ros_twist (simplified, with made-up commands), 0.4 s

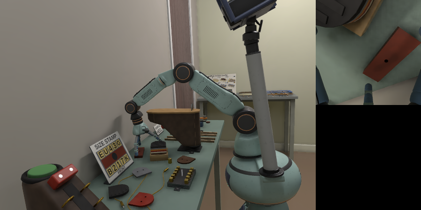R 510 -30 36, -20 -5 -98, 95 24 -21, 142, tips 0 -93 140, 80 46 140, -80 46 140. Base. Camera 89 1107 485, 27 -95 -17, -96 -26 -8

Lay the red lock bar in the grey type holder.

twist: {linear: {x: 0.000, y: 0.000, z: -0.026}, angular: {x: 0.00, y: 0.00, z: 0.00}}
gripper: {position: 0.142}
thumb: {thumb_x: 0.000, thumb_y: 0.008, thumb_z: 0.006}
index: {index_x: -0.006, index_y: -0.003, index_z: 0.005}
middle: {middle_x: 0.006, middle_y: -0.005, middle_z: 0.003}
cmd_vel: {linear: {x: 0.000, y: 0.000}, angular: {z: 0.000}}
